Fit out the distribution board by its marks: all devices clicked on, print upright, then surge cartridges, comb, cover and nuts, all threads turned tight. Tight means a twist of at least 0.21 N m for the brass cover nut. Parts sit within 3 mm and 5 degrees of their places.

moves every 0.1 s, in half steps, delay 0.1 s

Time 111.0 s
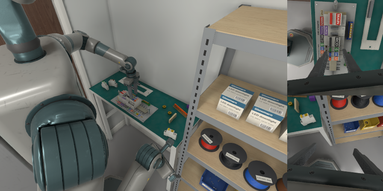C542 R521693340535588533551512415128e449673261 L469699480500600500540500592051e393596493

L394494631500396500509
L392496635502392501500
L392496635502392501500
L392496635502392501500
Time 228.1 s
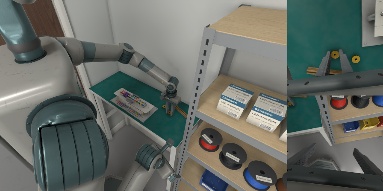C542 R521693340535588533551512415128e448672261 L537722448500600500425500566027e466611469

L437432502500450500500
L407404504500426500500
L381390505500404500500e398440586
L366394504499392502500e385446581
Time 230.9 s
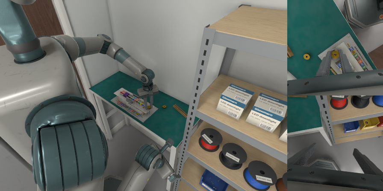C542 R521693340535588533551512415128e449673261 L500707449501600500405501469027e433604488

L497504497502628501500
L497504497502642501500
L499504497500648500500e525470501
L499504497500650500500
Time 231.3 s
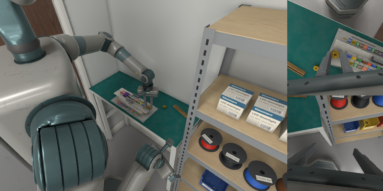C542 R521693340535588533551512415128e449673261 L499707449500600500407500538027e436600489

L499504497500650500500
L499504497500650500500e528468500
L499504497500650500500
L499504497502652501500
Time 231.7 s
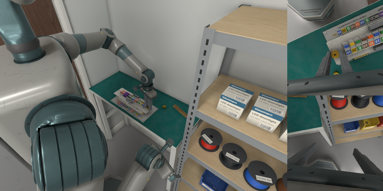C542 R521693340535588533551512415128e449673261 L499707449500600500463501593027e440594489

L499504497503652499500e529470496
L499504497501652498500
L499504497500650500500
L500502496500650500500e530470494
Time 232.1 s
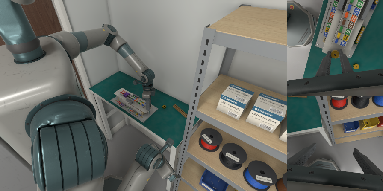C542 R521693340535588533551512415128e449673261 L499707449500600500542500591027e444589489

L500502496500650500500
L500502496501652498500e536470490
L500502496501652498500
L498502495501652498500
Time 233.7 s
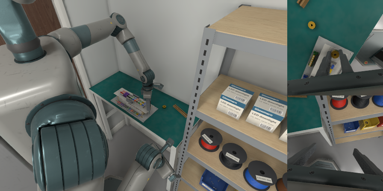C542 R521693340535588533551512415128e448672261 L499708449500600500488500401036e456577485

L498500499500386500500e415594528
L497498503500362500500
L497496503500354500500
L500496500500352500500
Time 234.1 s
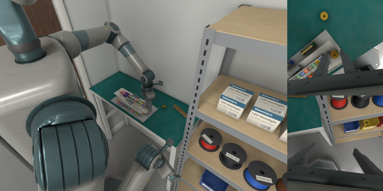C542 R521693340535588533551512415128e449673261 L499708449500600500542500409036e446587488

L501498498500352500500
L501498498500352500500e476530502
L499500497500352500500
L498498499500350500500
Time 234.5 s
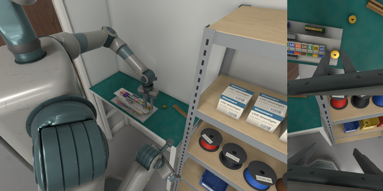C542 R521693340535588533551512415128e449673261 L499708449500600500597500477036e440594489

L498498499500350500500
L499498497500350500500e479530499
L499498497500352500500
L499498497500352500500
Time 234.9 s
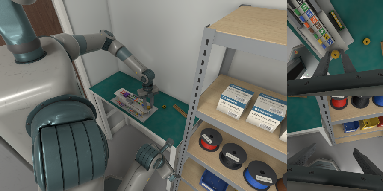C542 R521693340535588533551512415128e449673261 L499708449500600499584500554036e437599489

L499498497500352500500
L499498497500350500500e481530495
L499498497500350500500
L499498497502350501500
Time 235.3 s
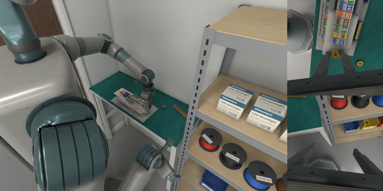C542 R521693340535588533551512415128e449673261 L499708449500600499519501598036e433604488

L499498497502352501500
L501498498502352501500e486530493
L499498497500352500500
L498498499500352500500
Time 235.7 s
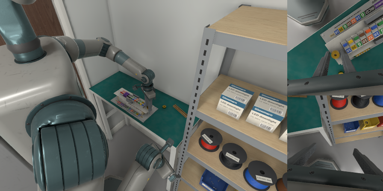C542 R521693340535588533551512415128e449673261 L499708449500600500451500587036e431608487

L501498498501350498500e484528492
L499498497500350500500
L499498497500350500500
L499498497500354500500
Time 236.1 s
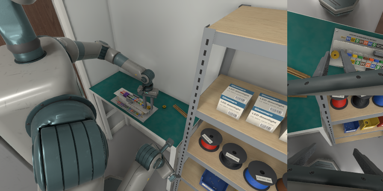C542 R521693340535588533551512415128e449673261 L499708449500600499401500515036e427614486

L498500499500388500500
L499500497500432500500
hold
hold
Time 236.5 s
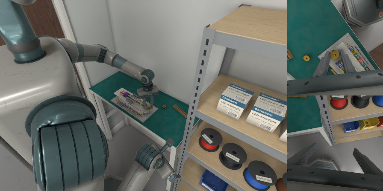C542 R521693340535588533551512415128e449673261 L499708449500600499405500468036e425617484

hold
hold
L501496498502544501477e511486504
L501496498502590501500
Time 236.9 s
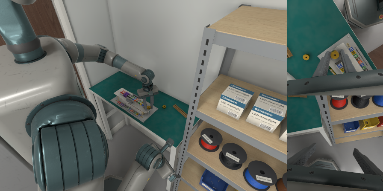C542 R521693340535588533551512415128e449673261 L499708449500600500405500469030e425617484

L501496498502626501500
L497498497500642500500e519466511
L499498497500646500500
L499496497500648500500
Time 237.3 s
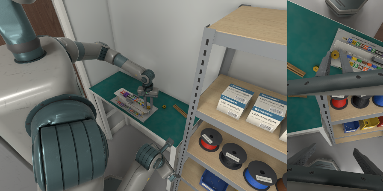C542 R521693340535588533551512415128e449673261 L499708449500600500404500529027e428614485

L499496497500650500500
L499496497500650500500e520468510
L499496497500650500500
L499496497501648498500
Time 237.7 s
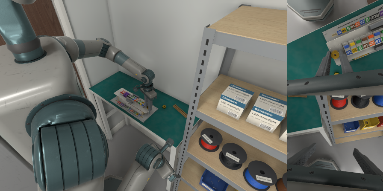C542 R521693340535588533551512415128e449673261 L499708449500600500464500593027e431608487

L499496497501648498500e521466506
L499496497501648498500
L499496497500650500500
L500496496500650500500
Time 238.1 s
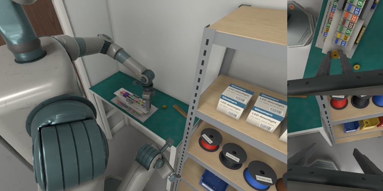C542 R521693340535588533551512415128e449673261 L499708449500600500533500595027e433604488

L500496496500650500500e525468503
L500496496501650498500
L500496496501650498500
L498496495501648498500e525468501
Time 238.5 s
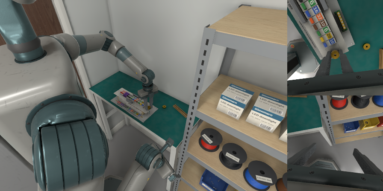C542 R521693340535588533551512415128e449673261 L499708449500600500595500532027e438598489

L498496495501648498500
L498496495501648498500
L498496495501650498500
L498496495500650500500e529464498
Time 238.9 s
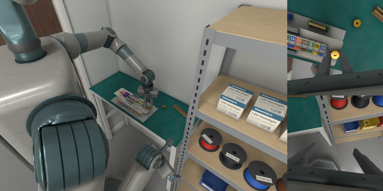C542 R521693340535588533551512415128e449673261 L500708449500600500589500454027e441593489

L498496495500650500500
L498496495500650500500
L498496495500650500500
L497496497500642500500e531470492
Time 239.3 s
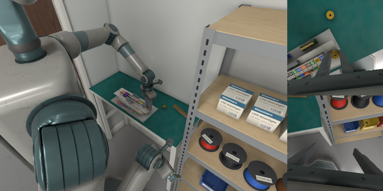C542 R521693340535588533551512415128e449673261 L500708449500600500528500404027e446588488

L497496497500604500500
L497496497500554500510
L497496497500480500509e482522504
L497496497500420500500
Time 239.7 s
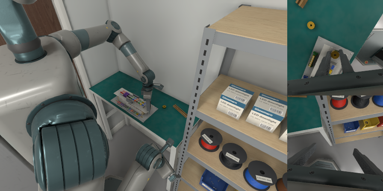C542 R521693340535588533551512415128e448673261 L499708449500600500486500401037e448585488

L498498499500378500500
L498498499500360500500
L498498499500354500500
L499498497500352500500
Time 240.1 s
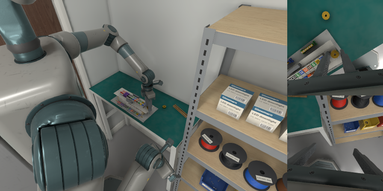C542 R521693340535588533551512415128e449673261 L499708449500600500546500411036e443591488

L501498498500352500500
L499498497500350500500e479530499
L498498499500350500500
L499498497500350500500
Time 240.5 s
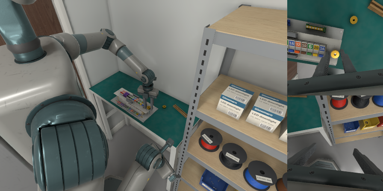C542 R521693340535588533551512415128e449673261 L499708449500600499598500481036e438597489

L499498497500352500500
L499498497500352500500
L500498500500352500500e482530496
L498498499500350500500
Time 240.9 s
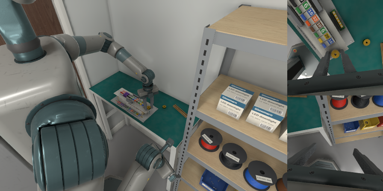C542 R521693340535588533551512415128e449673261 L499708449500600499582500557036e434603488

L499498497500350500500
L499498497502350501500
L499498497500352500500e486530493
L499498497500352500500
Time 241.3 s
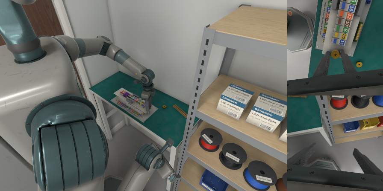C542 R521693340535588533551512415128e449673261 L499708449500600500525500597036e432606488

L499498497500352500500
L499498497500350500500
L499498497500350500500e485530490
L500498500502350501500
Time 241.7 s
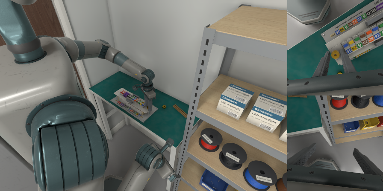C542 R521693340535588533551512415128e449673261 L499708449500600499448501585036e429611486

L499498497500352500500
L499500497500352500500
L499498497500352500500e485532488
L499498497500358500500
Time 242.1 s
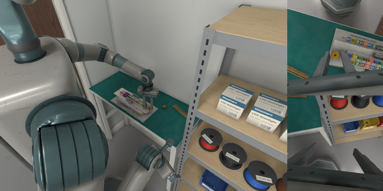C542 R521693340535588533551512415128e449673261 L499708449500600499401500511036e425617484

L499498497500396500500
L499498497500438500500
L500498500
hold
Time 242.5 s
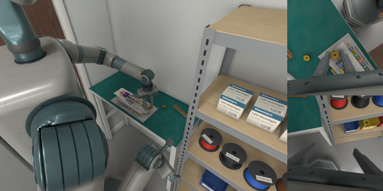C542 R521693340535588533551512415128e449673261 L499708449501600499406500466036e424620483

hold
L499498497
L499498497502508501477
L499498497502546501500
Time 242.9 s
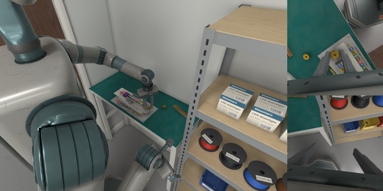C542 R521693340535588533551512415128e449673261 L499708449501600499406500465035e424620483

L497498497502590501500
L497498497500624500500e517470511
L497498497500640500500
L497498497500646500500
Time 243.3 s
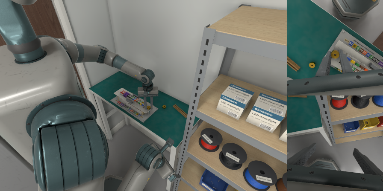C542 R521693340535588533551512415128e449673261 L499708449500600500402501520027e426617484

L497498497500648500500
L499498497502650501500e522466510
L499498497502650501500
L499498497502650501500
